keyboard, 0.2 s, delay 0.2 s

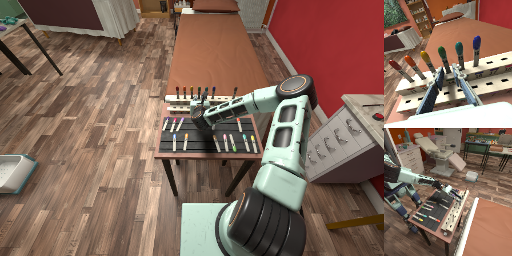R 42 626 698, 1 37 93, 100 0 -1, 27. Base. Camera 714, 0 80 61, 100 0 0

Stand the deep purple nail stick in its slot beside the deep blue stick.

> a9 r3 s17 k8 e1 j1
